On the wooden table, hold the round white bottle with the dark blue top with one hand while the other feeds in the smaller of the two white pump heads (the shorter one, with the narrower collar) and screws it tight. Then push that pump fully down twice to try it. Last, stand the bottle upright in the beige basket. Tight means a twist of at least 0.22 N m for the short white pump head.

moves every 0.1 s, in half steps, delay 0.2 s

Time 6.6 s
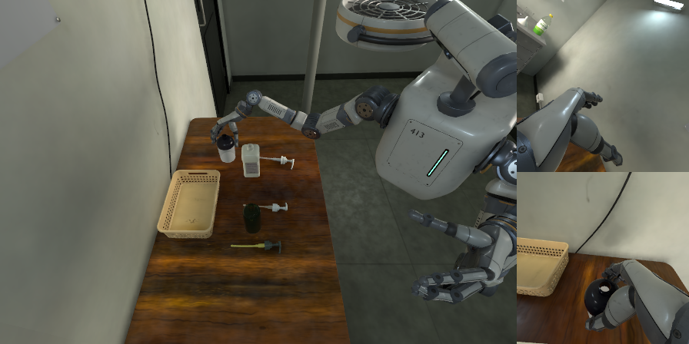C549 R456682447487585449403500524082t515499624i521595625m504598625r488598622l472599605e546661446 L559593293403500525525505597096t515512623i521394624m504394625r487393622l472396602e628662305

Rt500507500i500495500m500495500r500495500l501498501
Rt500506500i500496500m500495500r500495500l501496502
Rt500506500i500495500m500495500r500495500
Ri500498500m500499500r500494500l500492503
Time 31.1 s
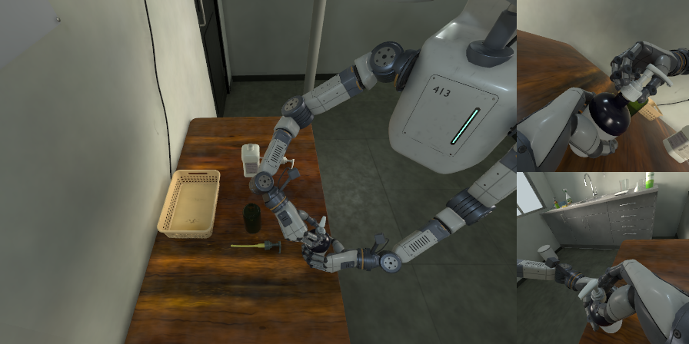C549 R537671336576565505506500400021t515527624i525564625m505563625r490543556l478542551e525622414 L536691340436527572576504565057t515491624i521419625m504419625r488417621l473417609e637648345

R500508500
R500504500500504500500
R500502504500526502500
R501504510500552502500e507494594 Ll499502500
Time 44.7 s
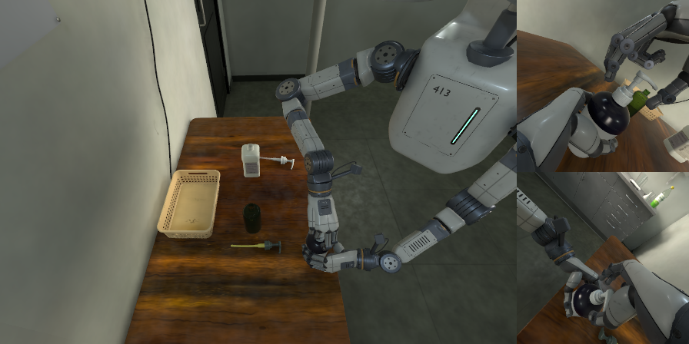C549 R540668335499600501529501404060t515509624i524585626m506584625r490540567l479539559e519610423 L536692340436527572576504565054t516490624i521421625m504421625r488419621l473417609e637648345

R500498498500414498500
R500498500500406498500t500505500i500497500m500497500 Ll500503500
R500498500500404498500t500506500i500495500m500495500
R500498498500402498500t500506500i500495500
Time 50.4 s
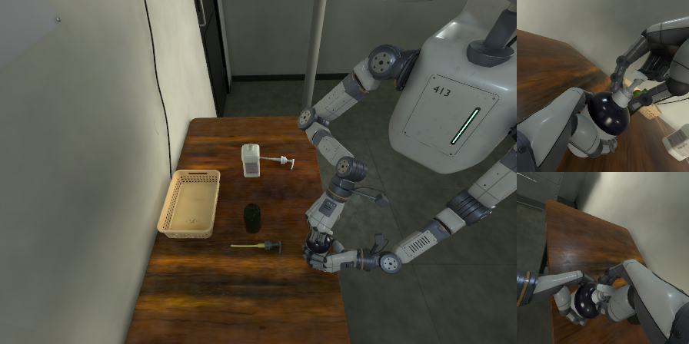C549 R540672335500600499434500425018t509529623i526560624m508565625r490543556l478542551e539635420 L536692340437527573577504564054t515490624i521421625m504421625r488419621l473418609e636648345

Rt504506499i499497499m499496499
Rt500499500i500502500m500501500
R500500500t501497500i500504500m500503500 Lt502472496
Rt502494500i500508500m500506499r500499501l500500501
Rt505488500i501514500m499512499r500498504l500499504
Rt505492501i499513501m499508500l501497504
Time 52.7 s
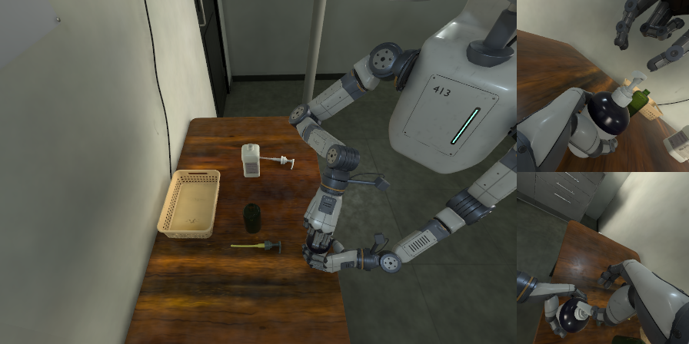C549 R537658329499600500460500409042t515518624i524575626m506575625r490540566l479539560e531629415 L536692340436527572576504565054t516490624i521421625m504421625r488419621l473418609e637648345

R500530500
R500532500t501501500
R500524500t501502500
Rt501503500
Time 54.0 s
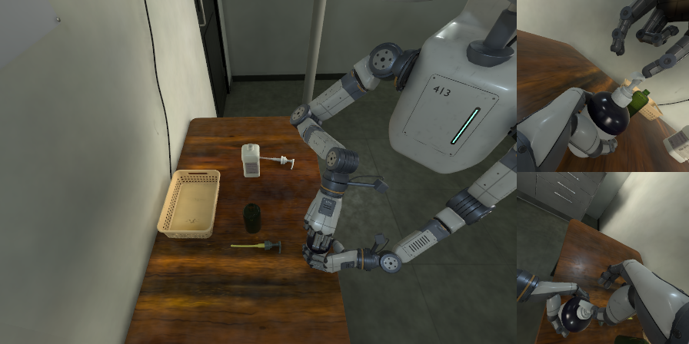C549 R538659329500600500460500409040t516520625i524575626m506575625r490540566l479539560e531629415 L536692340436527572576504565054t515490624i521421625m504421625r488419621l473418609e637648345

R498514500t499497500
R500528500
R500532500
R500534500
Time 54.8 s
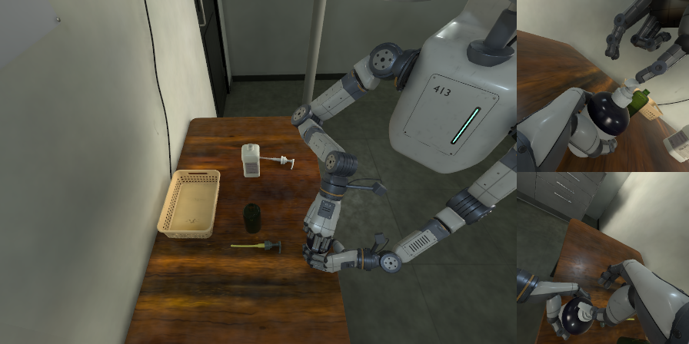C549 R538663328500600500460500409043t515517625i524575626m506575625r490540566l479539560e533630416 L536692340436527572576504565054t515489624i521421625m504421625r488418621l473418609e636648345

R498510502t499500500i500501500m500502500
R498488504e490492503
R498470508496504498500
R499472520485516489500
R498482530475526479500
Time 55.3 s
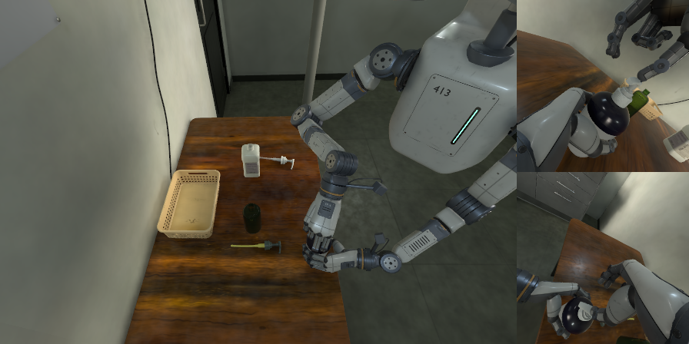C549 R538660329500600500459500409044t515518624i524576626m506577625r490540566l479539560e531629416 L536692340436527572576504565054t515489624i521421625m504421625r487418621l473418609e637648345

R498490534473530477500t501500500
R500498534473532475500
R500502534473532475500
R498504534473532475500
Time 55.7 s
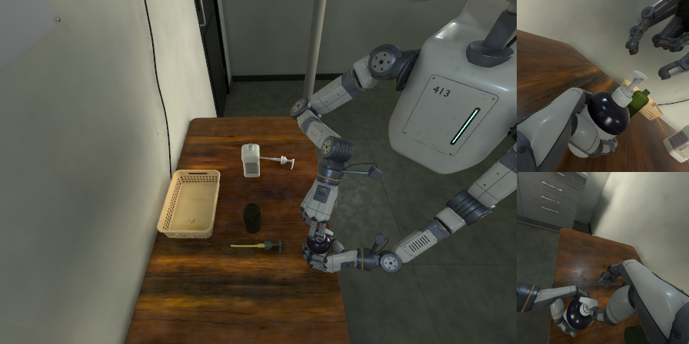C549 R538656335515597479439492421045t515517624i524576626m506577625r490540566l479539560e535629431 L536692340436527572576504565054t516489624i521421625m504421625r487419621l473418609e637648345

R498508532473532475500
R498514530475532475500
R497518526475530477500
R497522524473530477500
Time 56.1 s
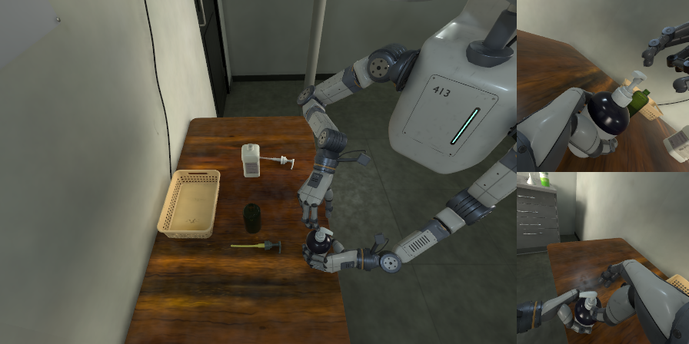C549 R538657341523588458423490437045t515517624i524576626m506577625r490540566l479539560e544628446 L536692340436527572576504565054t516489624i521421625m504421625r487418621l473418609e637648345

R497528522473532475500 Lt500472496r501506499
R495530520475530477500
R495526516479524481500
R497520512485518485500
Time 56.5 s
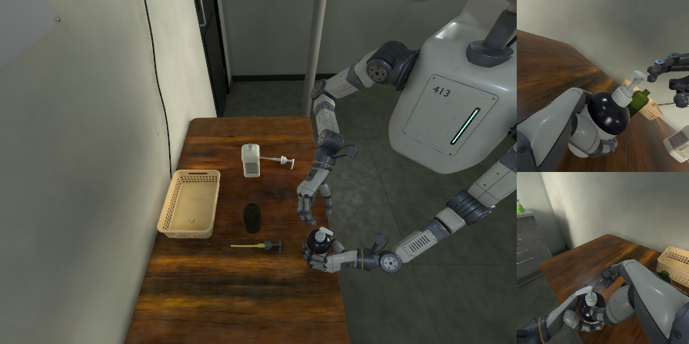C549 R537662346525573436409495459045t515517624i524576626m506577625r490540566l479539560e559631455 L536692340436527572576504565054t516489624i521421625m504421625r488419621l473418609e637648345

R498510506494510492500
hold
hold
R503518484m500499500
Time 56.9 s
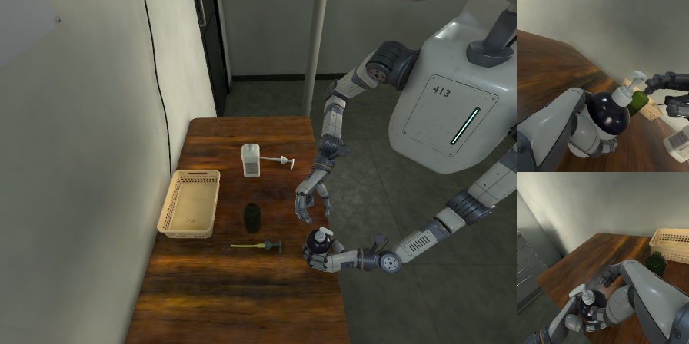C549 R536665348524564427405500469045t515517624i524576626m506577625r490540566l479539560e566632456 L536692340436527572576504565054t516489624i521421625m504421625r488419621l473418609e637648345

R504532468 Lt499475497i499511499m500506499r500505500
R508532460 Lt499478498i499510500
R508526462 Lt499479498i499509500m500505499
R509518472 Lt498481499
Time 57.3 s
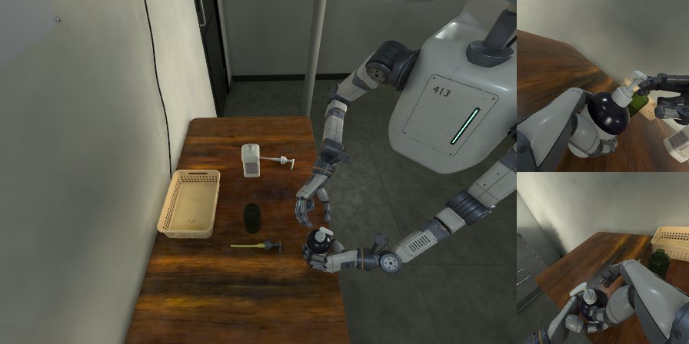C549 R537669343524564427405500469044t515517624i524576626m506576625r490540566l479539560e568637450 L536692340436527572576504565054t516490624i521421625m504421625r488419621l473418609e637648345

R507508482 Lt499486499i500507499m500503499r500503500l500502500
R503502490 Lt500495500i500502500m500501500r500501500l500501500
Lt500501500i500499500m500499500r500499500l500499500
Lt500502500i500496500m500497500r500497500l500498500
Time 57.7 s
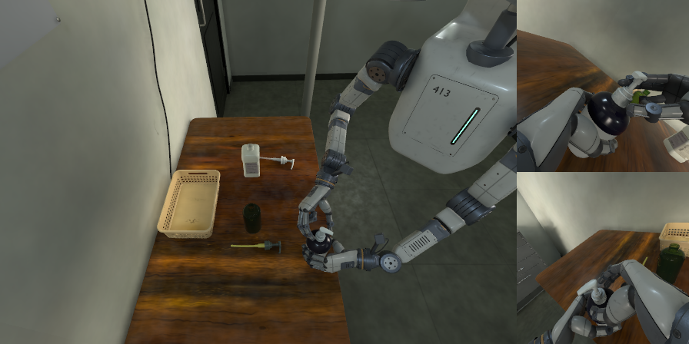C549 R539672338524564427405500469044t515517624i524576626m506576625r490540566l479539560e569640445 L536692340436527572576504565056t515491624i521420625m505420625r488418621l473418609e637648345

Lt500504500i500495500m500495500r500495500l500497500
Lt500514500i500484500m500484500r500485500l499484496
Ll499486497
Lt500506500
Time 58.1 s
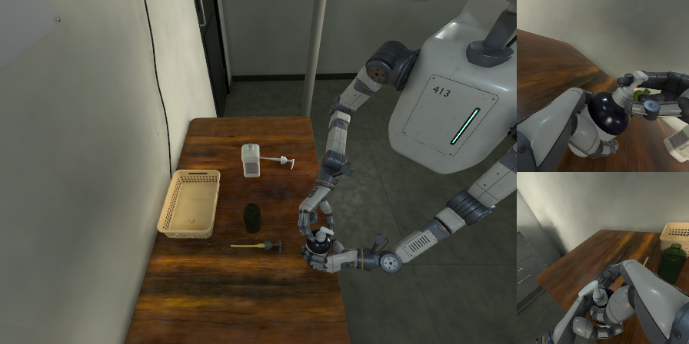C549 R539672337524564427405500469044t515517624i524576626m506576625r490540566l479539560e569640445 L536692340436527572576504565065t516495624i521415625m505416625r487414621l473414609e637648345

hold
hold
Rt500505500i500494500m500495500
hold
Rt500505500i500494500m500495500
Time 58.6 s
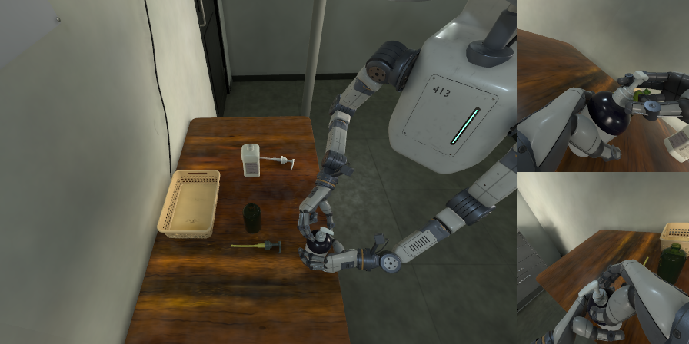C549 R539672338524564427405500469044t515517624i524576626m506576625r490540566l479539560e569640445 L536692340436527572576503565086t516504624i521403625m504403625r487402621l472401605e637648345

Rt500504500i500494500m500495500
Rt500504500i500494500m500495500
Rt500505500i500494500m500495500
Rt500505500i500494500m500495500
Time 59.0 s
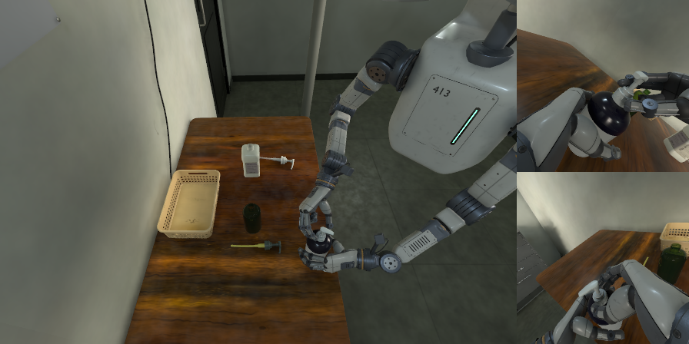C549 R539672338524564427405500469030t515523625i524567626m506569625r490540566l479539560e569640445 L536692340436527572576504565086t516504624i521403625m504403625r487402621l472402605e637648345

Rt499500500m500498500
Rt500507498i499496498m500497498l500500499
Rt501514496i498495497m500495497r500500497l500500497
Rt502519494i498493497m500493497
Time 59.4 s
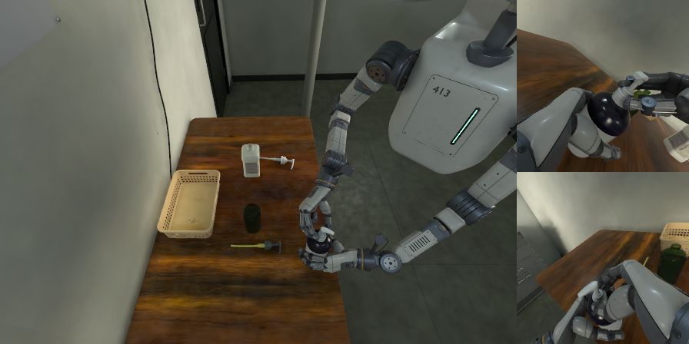C549 R538672338524564427405500469024t515524625i524562626m506565626r490540566l479539560e569640445 L536692340436527572576504565086t516504624i521403625m504403625r487402621l472402605e637648345

Rt502517495r500500497l501500497
Ri499491498r500500497l501501498
Rm499492497l501501498
Rr500500497l500500498
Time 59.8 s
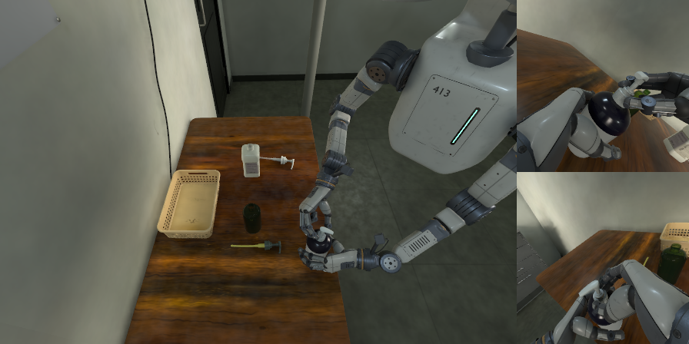C549 R538672338524564427405500469021t515528624i524563625m507565625r490540562l479539556e569640445 L536692340436527572576504565086t516504624i521403625m504403625r487402621l472402605e637648345

hold
Rr500500497l500500498 L504500498t499504500i500496500m500494500r500495500l500497498
L515494481t500506499i500493499m500492500r500493500l500495497
R498498500 L532486462
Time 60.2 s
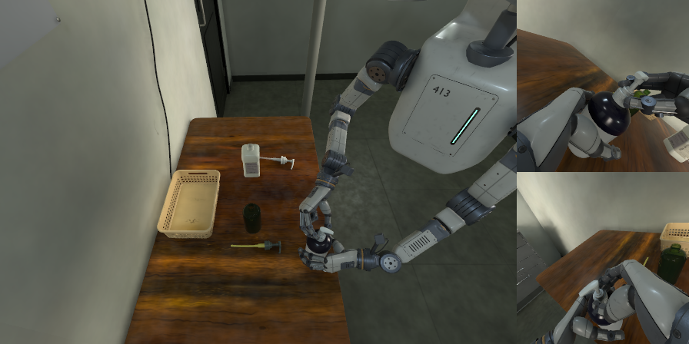C549 R538672338523564427405500469021t515528624i524562625m506565625r491540559l479540554e569640445 L536692340436527572576504565089t515505624i521401625m504402625r487401621l472401605e637648345

R490478507500502500500r499501499l500501498 L547476447t500503500i500498500
R479452511500504500500 L555468437
R467428518500506500500 L557456435
R457416524500510500500t501515496m500491497r500502499l500501499e457476520 L553450439e560490461
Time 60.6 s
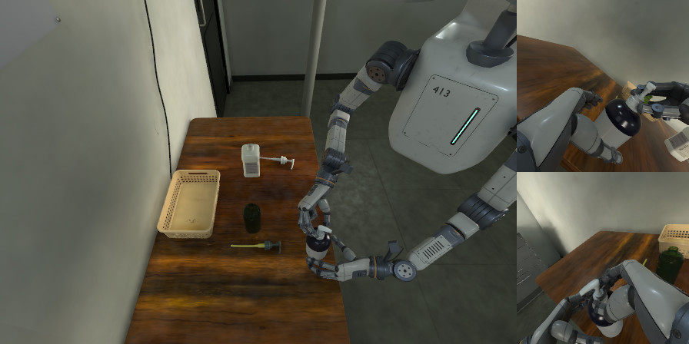C549 R536667339522564427404500471020t516528624i524562625m506565625r490541557l479541551e568639447 L546687329436527572576503565096t515511623i521396625m504395625r487395621l473400604e646648340

R452418537500510500500e456466530 L544456452
R447428551500510500500e460456540 L532464462
R445450565500510500500e475444555 L517480479
R444470577498510500500
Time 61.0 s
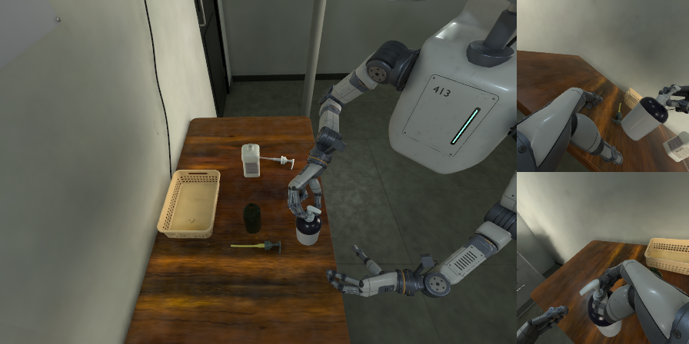C549 R526650347517565426403500478020t516528624i524561625m506565625r490542556l478542551e559632453 L555678318436527572576503565096t515511623i521396625m504395625r487395621l473400604e657646333

R446486583498510500500
R444496587500510500500
R442502587500510500500
R440502585500510500500
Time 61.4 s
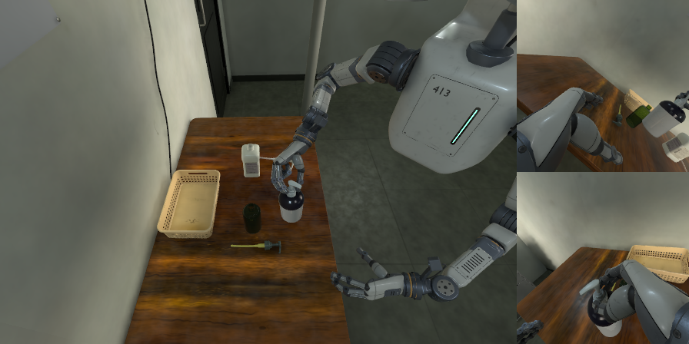C549 R513646365511564424401500485020t516528624i524561625m506565625r490542556l478542551e559617467 L556677317436527572576503565096t515511623i521396625m504395625r487395621l473400604e658646333

R432502580500510500500
R424502570500508500500e491456517
R415502557500510500500e480476503 L500500500
R406502545500510500500e468490492
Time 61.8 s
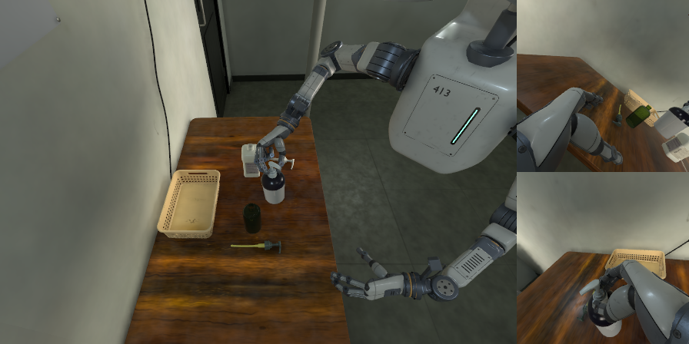C549 R498646382506564423400500492020t516528624i524561625m506565625r490542556l478542551e560604474 L556677317436527572576503565096t515511623i521396625m504395625r487395621l473400604e658646333

R401502529502510500500e455500482
R399502517500510500500e448510473
R396502511500508500500e438502467
R398502507500508500500e430484464
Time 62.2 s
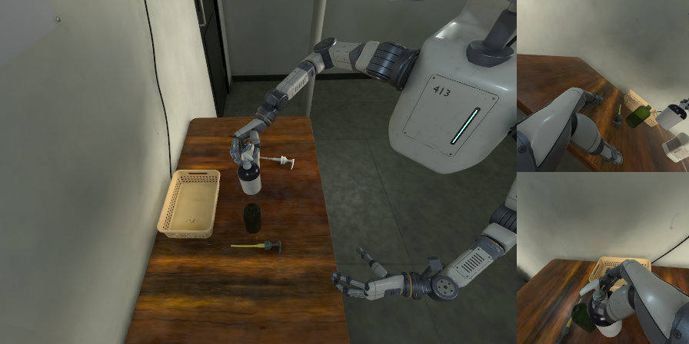C549 R474647389500564423400500500020t516528624i524561625m506565625r490542556l478542551e550603470 L556677317436527572576503565096t515511623i521396625m504395625r487395621l473400604e658646333

R412502505502508500500
R430502506502506500500
R436500505500506500500
R434500505500506500500
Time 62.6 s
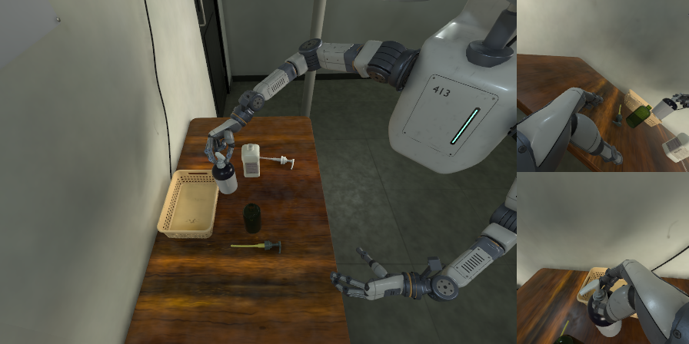C549 R458647390497564423400500504020t516528624i524561625m506565625r490542556l478542551e537599463 L556677317436527572576503565096t515511623i521396625m504395625r487395621l473400604e658646333

R434500505500506502500
R436500503500506502500
R436498503500506500500
R436498503502506500500e471536435
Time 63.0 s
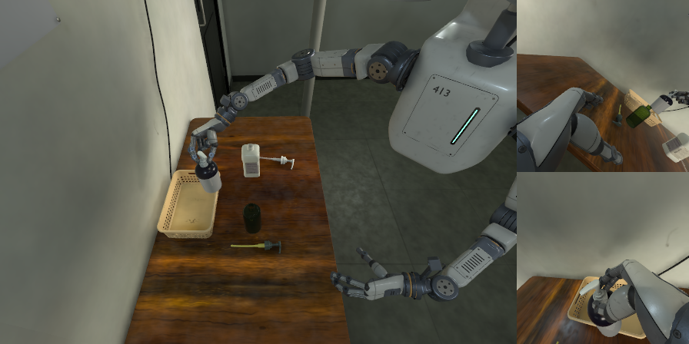C549 R444647391494564423400500507020t516528624i524561625m506565625r490542556l478542551e531606454 L556677317436527572576503565096t515511623i521396625m504395625r487395621l473400604e658646333

R446498501e475526439
R472500497500502502500e484508467
hold
hold
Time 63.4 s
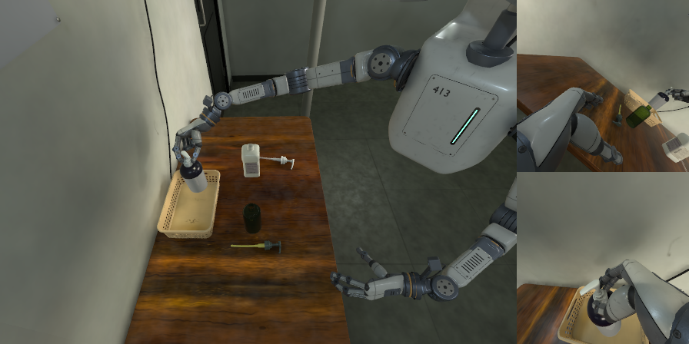C549 R433648391493564424400500510020t516528624i524561625m506565625r490542556l478542551e526611443 L556677317436527572576503565096t515511623i521396625m504395625r487395621l473400604e658646333

R498498502
Rt499510497i499495498m500493497r500501499
R500498500t499510498m500494497
hold
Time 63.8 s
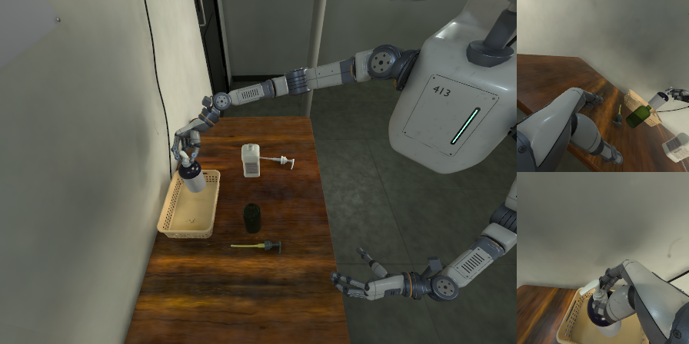C549 R433647391492564424400500510020t515528624i524561625m506565625r490543556l478542550e526611443 L556677317436527572576503565096t515511623i521396625m504395625r487395621l473400604e658646333

Rt501510498i499496499
hold
hold
hold
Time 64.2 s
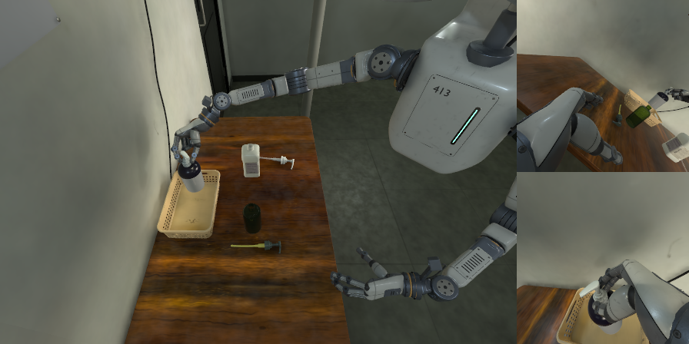C549 R433647391492564424401500510021t514527624i524561625m506565625r490543556l478542550e526611443 L556677317436527572576503565096t515511623i521396625m504395625r487395621l473400604e658646333

R498522500
R498546502
R498564500
R498570500
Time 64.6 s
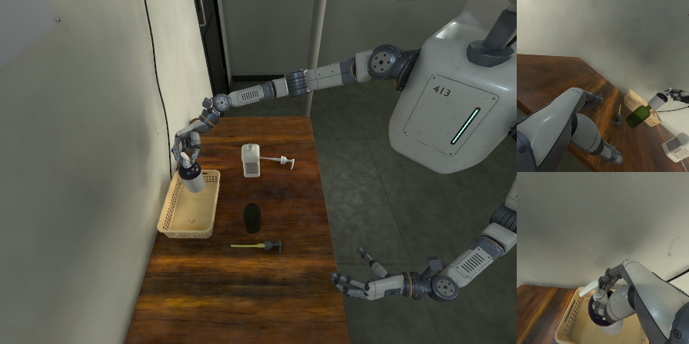C549 R433652391492564424401500510021t515527624i524561625m506565625r490543556l478542550e526613440 L556677317436527572576503565096t515511623i521396625m504395625r487395621l473400604e658646333

R498568500t501512497
R498560500t501514496i499495498m500493497
R498542500500500502500t502515496i498494498m500492497
R498524500t502516496i498493498
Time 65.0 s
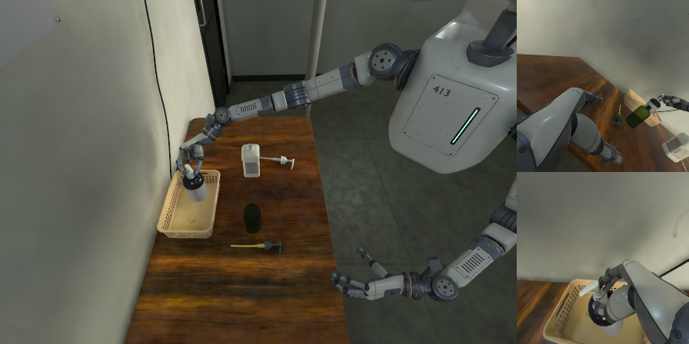C549 R433667391493564424401500510021t515528624i524561625m506565625r490543556l478542550e524617429 L556677317436527572576503565096t515511623i521396625m504395625r487395621l473400604e658646333

R500514502t501513497i499494499m500493498
R500510500i499494498
R498506500
Rm500492497
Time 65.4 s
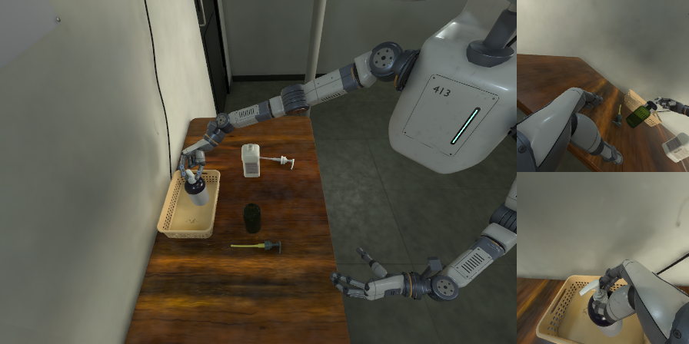C549 R433671391492564424400500510021t515528624i524562625m506565625r490543556l478542550e522616424 L556677317436527572576503565096t515511623i521396625m504395625r487395621l473400604e658646333

hold
hold
hold
R498504502
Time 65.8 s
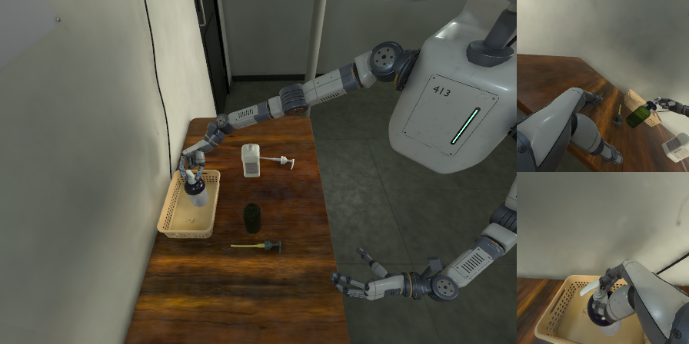C549 R433672391492564424400500510021t515528624i523561625m506565625r490543556l478542550e522615423 L556677317436527572576503565096t515511623i521396625m504395625r487395621l473400604e658646333

R500506502t501510498i499496499m500494498
R502504500498500500500t500503499i500499499m500498499
Rt500499500i500501500m500501500
Rt500497500i500503500m500503500
